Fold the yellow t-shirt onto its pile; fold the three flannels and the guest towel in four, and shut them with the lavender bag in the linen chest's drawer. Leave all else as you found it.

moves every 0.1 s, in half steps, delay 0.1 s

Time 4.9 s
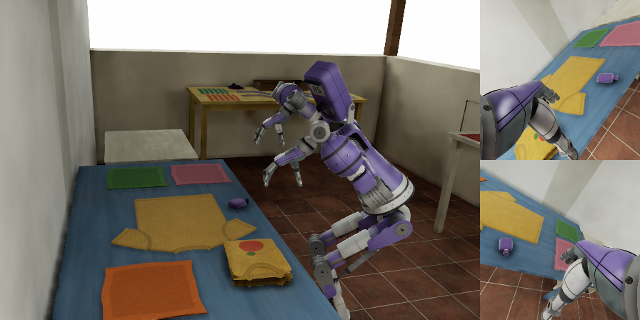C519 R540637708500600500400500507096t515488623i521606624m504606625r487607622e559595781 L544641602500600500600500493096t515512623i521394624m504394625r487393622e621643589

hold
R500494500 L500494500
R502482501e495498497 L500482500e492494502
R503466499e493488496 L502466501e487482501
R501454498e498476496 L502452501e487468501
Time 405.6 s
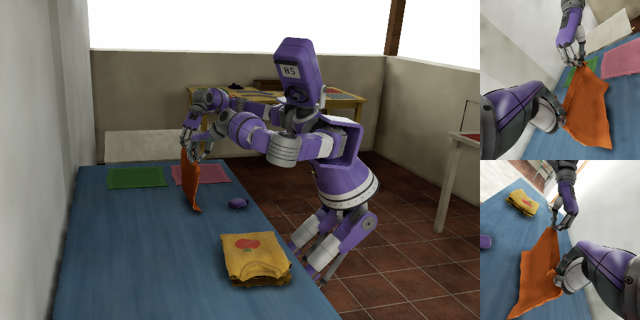C519 R452638684479597492485489402000t518544621i522560625m504560625r488555622e505613769 L464638638479598497582516446000t516457622i521443625m504442625r488447622e535600564

R463532490502502504500 L463534490497500501500
R463530490502500504500 L463532490497500501500e484510513
R463534490502500504500 L462532489e483510515
R463534490 L462530489497500501500e487510513
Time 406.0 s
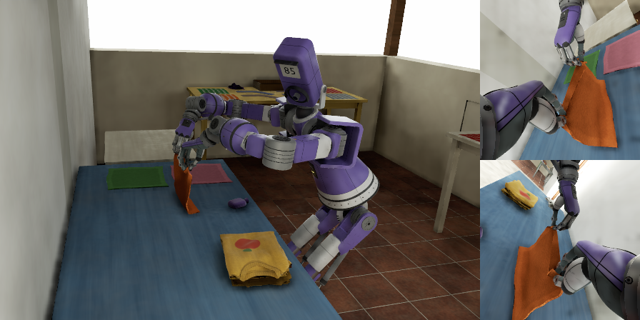C519 R445644682477597493484489402000t518544621i522560625m504560625r488555622e502614766 L457644636479598495583515446000t516457622i521443625m504442625r488447622e533602566

R463530490499500504500 L463530490
R463532490501500506500 L463534490497500501500
R463536490 L463538490497498501500
R463530490502502504500 L463530490498498503500
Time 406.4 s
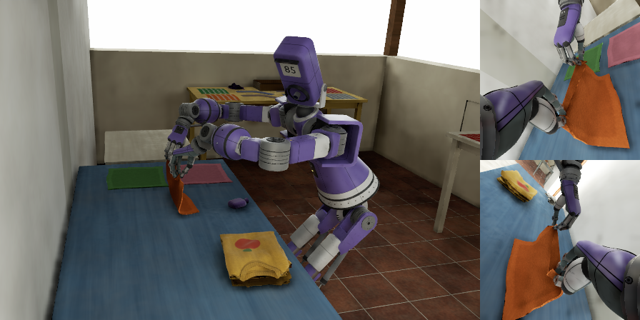C519 R436652680474596494485490402000t518544621i522560625m504560625r488555622e498617760 L448652634480598493583513445000t516457622i521443625m504442625r488447622e529606570

R466532490502502504500 L463532490
R466532490501500506500 L464532488499500502500
R463534490501500506500 L463534490497500501500
R462532492502500504500 L465530491
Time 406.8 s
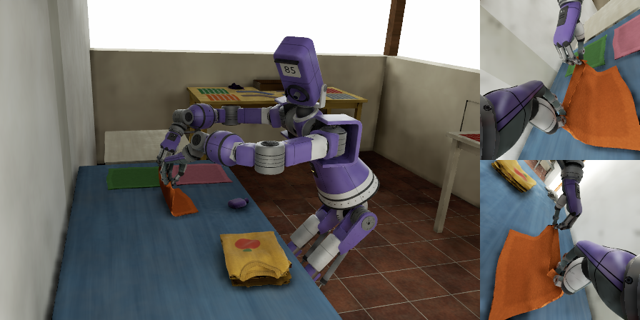C519 R429658678472596495484490402000t518544621i522560625m504560625r488555622e496620756 L441658632479597492583514446000t516457622i521443625m504442625r488447622e527609572

R467530492502500504500 L467530492498500503500
R472524491501500506500 L471526490
R478518493 L478520493
R483514496501502503500 L484514494
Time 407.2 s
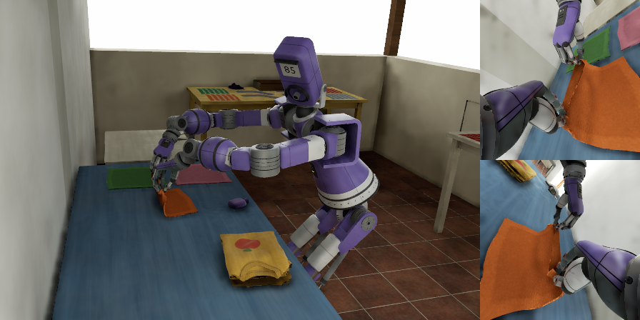C519 R421665676469595496485491402000t518544621i522560625m504560625r488555622e493623749 L434665630477597490583514445000t516457622i521443625m504442625r488447622e523613577

R491508499 L489506498
L497502501
R500500500
L501500498
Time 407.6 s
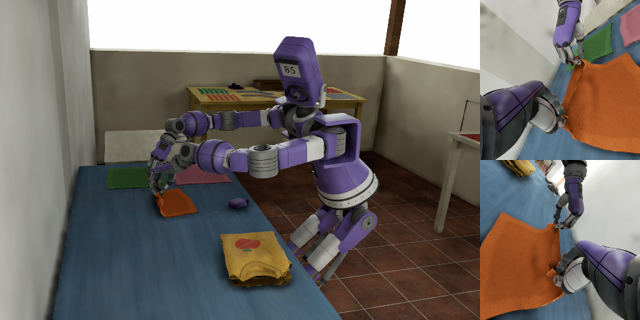C519 R420666676468595497484491402000t518544621i522560625m504560625r488555622e493624749 L432666630477597490583514445000t516457622i521443625m504442625r488447622e523614578

L501500498
R503504502501496498500 L506502502498500499500
R507508504501494496500 L513504506499502497500
R509512508502492494500 L521506509499506494500e501492496
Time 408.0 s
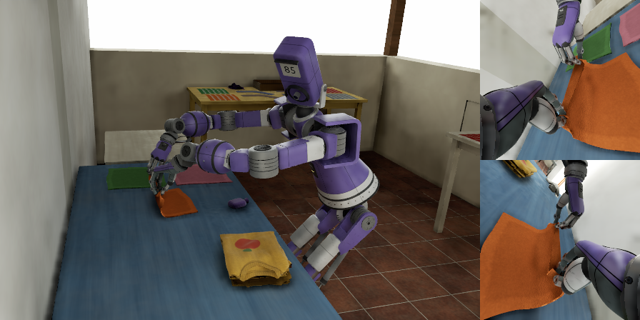C519 R420667676469595497486492401000t518544621i522560625m504560625r488555622e493624748 L433667630478597490583513445000t516457622i521443625m504442625r488447622e523614578

R511516509501488491500 L526508512500508493500
R514518512502486489500 L530510513500510493500
R517518511502486489500 L533512515503510492500
R520518513503486488500m500493497 L533516515501510491500
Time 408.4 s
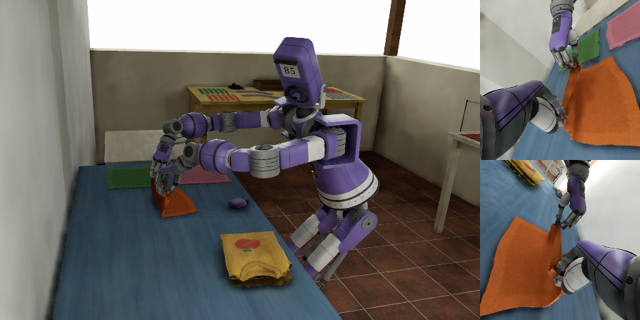C519 R423670678475597495494494400000t518544621i522560625m504560624r488555622e492625748 L439668633482598491580510440000t516457622i521443625m504442625r488447622e524613576

R522520514503486488500 L535516516501510491500
R522520514502486489500r500499500 L533516515502510494500
R524518514502486489500 L533516515504510493500
R524516514502486489500e502498504 L533518515503510492500
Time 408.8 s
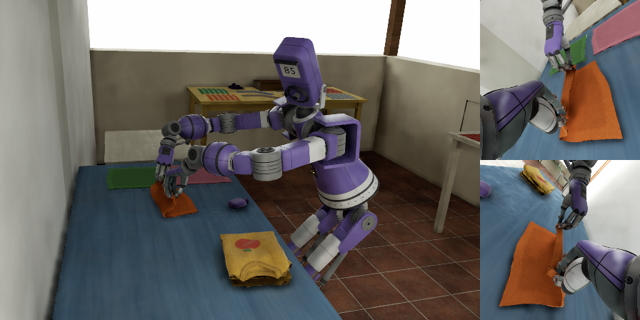C519 R429675681485599495505495400000t518544621i522560625m504559624r488555622e493627747 L447672636487599494575506434000t516457622i521443625m504442625r488447622e526615574

R526516515502488489500 L533520515502508494500
R528516516503488492500 L532522517504508493500e507506493
R529516514503488492500 L531522515504510493500e506506494
R526518512502488489500 L528524512503510492500e504508498
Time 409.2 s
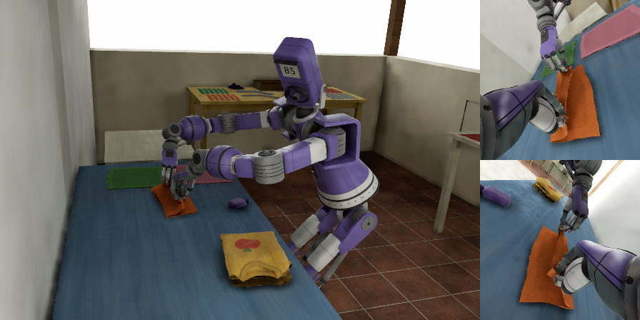C519 R435678684491600495514497401000t519544621i522560625m504559624r488554622e494627749 L454677640491600497570504429000t516457622i521443625m504443625r488447622e527617572

R522520510502488489500 L527526511503510492500
R519522508501490491500 L522526510502510489500
R514522507503492492500 L519526508502508489500
R510518507503494492500 L513522506500506493500
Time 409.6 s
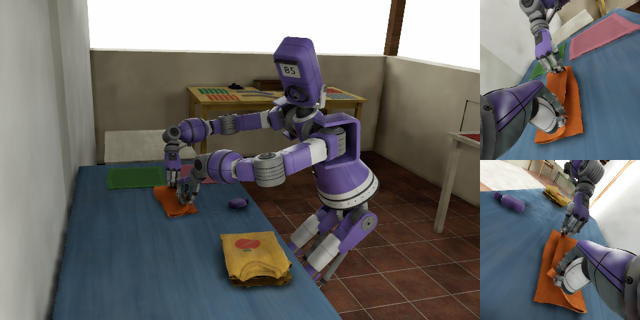C519 R439683686498600496521497402000t519544621i522560625m504559624r488554622e494629748 L459682642498600499566501425000t516456622i521443625m504443625r488447622e527620573

R505512503 L508516503501504496500
R503508502501498498500 L503508502
hold
hold
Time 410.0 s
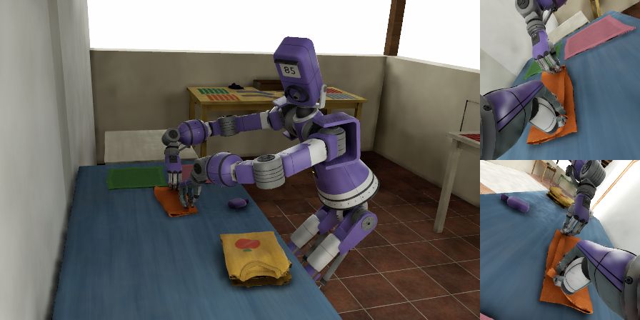C519 R440685687501600497522497403000t519544621i522560625m504559624r488554622e494630747 L460684642500600500564500424000t516456622i521443625m504443625r488447622e527621573

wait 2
R499496497501500496500 L500496500502502497500
R496490495500498493500 L497492501504504493500
R494486494502498489500 L493488500507506490500
R493484493504498486500 L493484500508508488500
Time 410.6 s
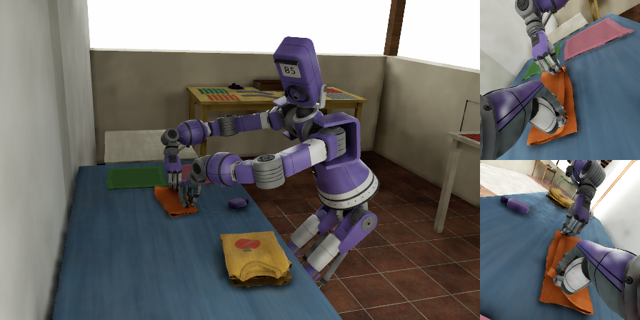C519 R440683686504600497523496403000t519544621i522560625m504559624r488554622e492629744 L460683642503600502563499422000t516456622i521443625m504443625r488447622e527621574

R494482491504498483500 L493478500511508488500
R492478490505496482500 L493476500513510484500
R491480492505496482500 L492478502510510485500
R493480493506498484500 L492480502509508487500
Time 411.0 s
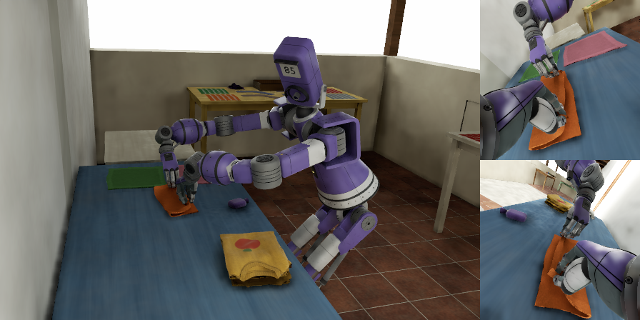C519 R439679684517599501525496403000t519544621i522560625m504558624r488554622e487626732 L459679643513599509557500418000t516456622i521443625m504443625r488447622e524622577

R496486495503498488500 L493484500507506490500
R498490496503498492500 L496488502506504492500
R498494496
hold
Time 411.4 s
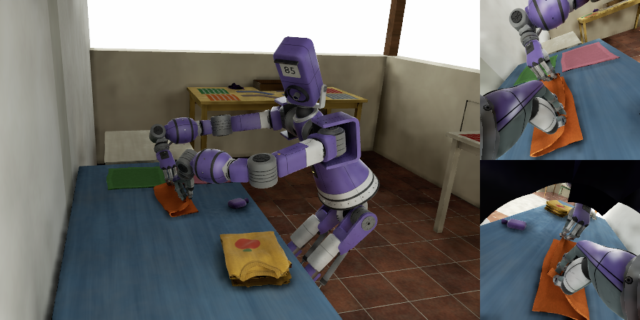C519 R438676683524597503526496403000t519544621i522560625m504558624r488554622e486624725 L458676643521597513554500416000t516456622i521443625m504443625r488447622e523623580

L500500500500500500500
hold
hold
R502504501 L503504499
R503508502 L503506499
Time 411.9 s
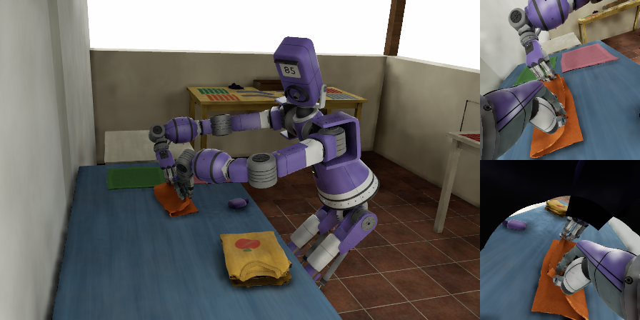C519 R438676683524597503526497403000t519544621i522560625m504558624r488554622e486624725 L458676643521597513554500416000t516456622i521443625m504443625r488447622e523623580

R505512503499500502500 L504510498
R507514504 L506512499
R508516506499500502500 L507514500e504500493
R507518504499500502500 L509514501
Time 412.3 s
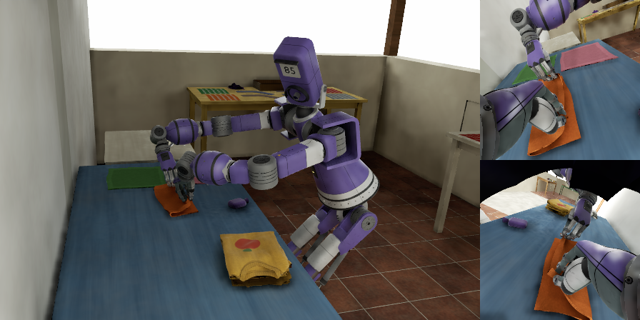C519 R440679684523597503526497403000t519544621i522560625m504558624r488554622e487626729 L459678643521597513554500416000t516456622i521443625m504443625r488447622e523624579

R507518504498500503500 L507514500
R507514504 L507514497
R505512503 L506510499
R503510502 L504506501
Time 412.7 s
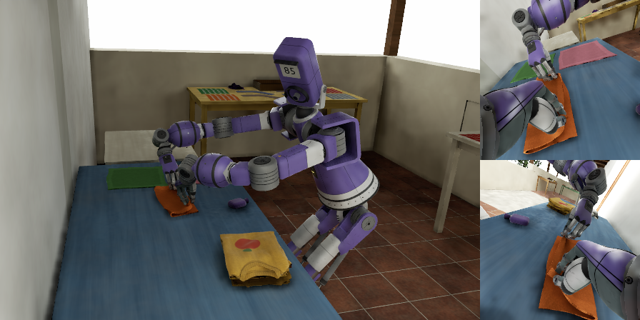C519 R441683685522598502526496403000t519544621i522560625m504558624r488554622e488628732 L460681643521597513554500416000t516456622i521443625m504443625r488447622e524625578

R502506501
hold
L500500500
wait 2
Rt498508497i499491497m501498499r499504500 Lt501489495i499508497m500503498r500496500
Rt497492502i499503500m500507501r499512500 Lt499506501i499496500m500494500r500488500
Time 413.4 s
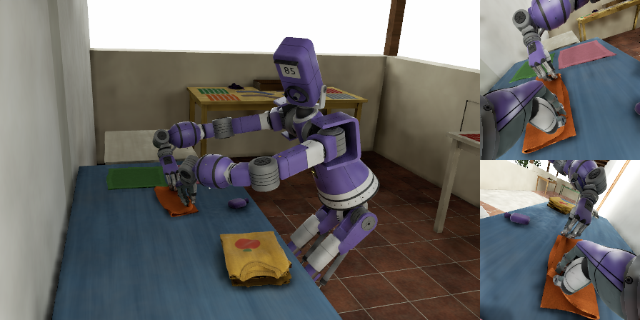C519 R441683685522598502526496403000t519544621i522560625m504558624r488554622e488629732 L461681643521597513554500416000t516456622i521443625m504443625r488447622e524625578

Rt496480503i499511500m500512501r500510499 Lt499518503i500489501m500489501r500490499
Rt497477503i499512500m500512501r500513500 Lt499520503i500488501m500489501r500488500
Rt498484502 Lr500492500
Rt500494500i500503500 Lt500506500
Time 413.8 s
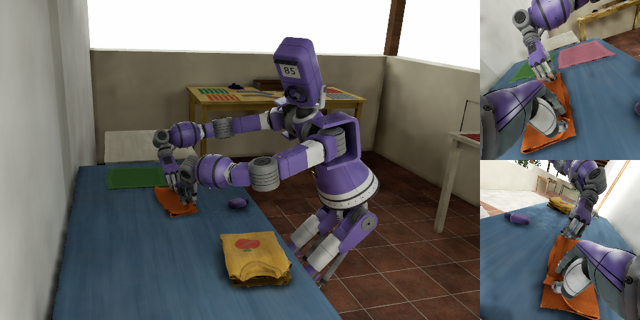C519 R441683685522598502526496403030t515525624i521570625m504570625r487568622e488629732 L461681643521597513554500416026t515473624i521432626m504432625r487434622e524625578

Rt500499500r500502500
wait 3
Li500501500
R499500502499502502500 L501500498501500503500
hold
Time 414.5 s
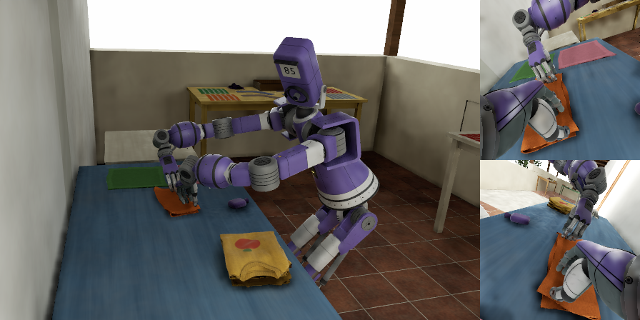C519 R441683685522598502526496403035t515522624i521572625m504572625r487572622e488629733 L461681643521597513554500416030t515476624i521431626m504430625r487430622e524625578

R501500503
R501500503
R499500504502500501500 L499500497
L502500497
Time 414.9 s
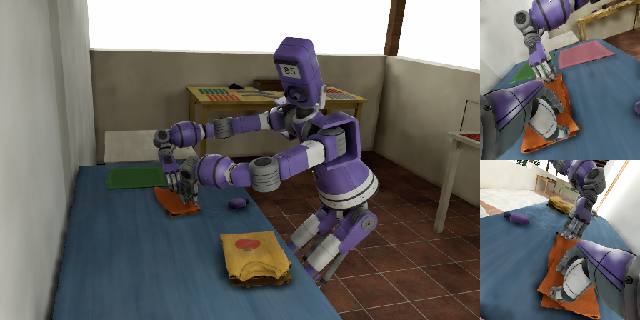C519 R441683686521598501525496403035t515522624i521572625m504572625r487572622e488629734 L461681643520597513554500416030t515476624i521431626m504430625r487430622e525625578

R498500503499500502500 L502500497499500502500
R499500504499500502500 L502500497
R498500506 L502498497499500502500
R498500506501500503500 L502498497
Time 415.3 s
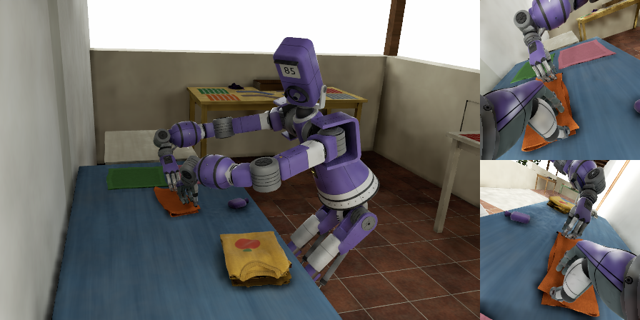C519 R441683686520598501525496403035t515522624i521572625m504572625r487572622e488629734 L461681642519597513554500416030t515476624i521431626m504430625r487430622e525625577

R499498504 L501498496499500502500
R499498504501500503500 L501500496
R499500504499500502500 L502500497499500502500
R498500506499500502500 L503498495499500502500
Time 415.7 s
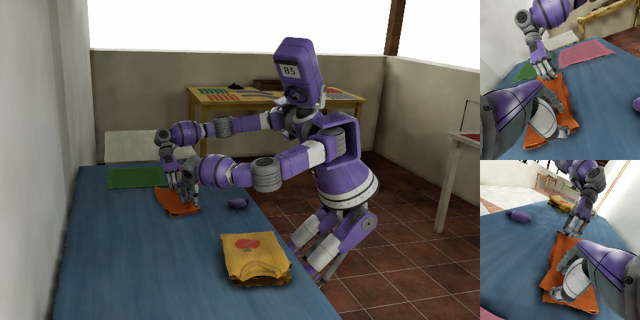C519 R440683688518598502525497403035t515522624i521572625m504572625r487572622e489629736 L461681641518598512554500416030t515476624i521431626m504430625r487430622e526625576

R500496507501502503500 L503496495498500503500
R502490508499506504500e507490529 L504490493498496503500
R503484509499510504500 L507484490497492505500
R504474512500516507500 L511476488497488505500
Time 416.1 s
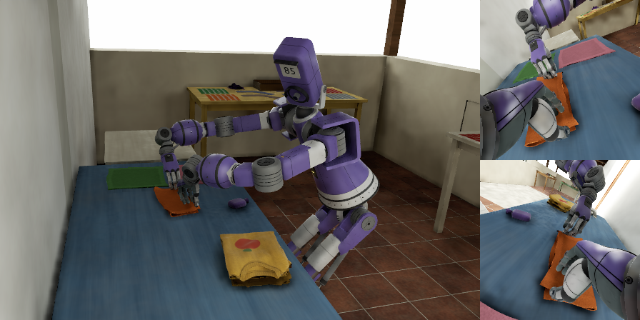C519 R440682689516599501523497403035t515522624i521572625m504572625r487572622e490628739 L462680640516598511555500416030t515476624i521431626m504430625r487430622e527624574

R508468513500520507500 L512472486496486507500
R510458514499526509500 L511464483494482508500
R512454515499528509500 L512460482493480507500
R513450516501532510500 L513454480492478509500e524454471
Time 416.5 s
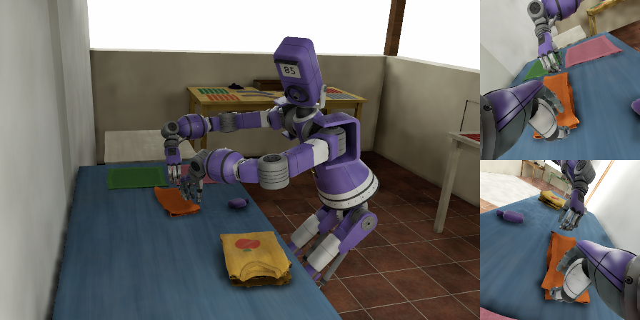C519 R441675691511599499509498400035t515522624i521572625m504572625r487572622e494626751 L464674637510599509563501423030t515476624i521431626m504430625r487430622e531618568

R513446516502534508500 L514450478492476509500e526450472
R513448516502532508500 L513452480493476507500
R513454513502528508500 L512458482491478506500
R509464511503522507500 L510468485492482504500
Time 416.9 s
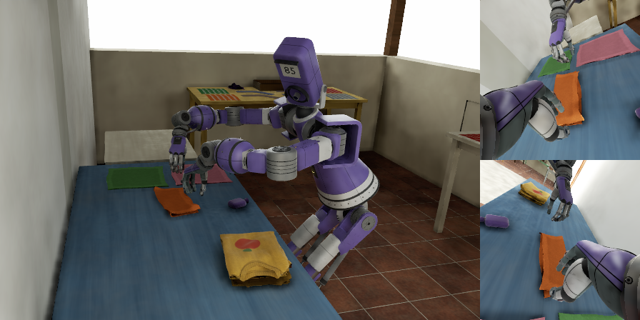C519 R444663695502600499483499401035t515522624i521572625m504572625r487572622e503619766 L467663632502600504577501436030t515476624i521431626m504430625r487430622e537608562

R506474509502516504500 L507478490495488504500
R502486504501510503500 L503488495497494501500
hold
L500500500500500500500
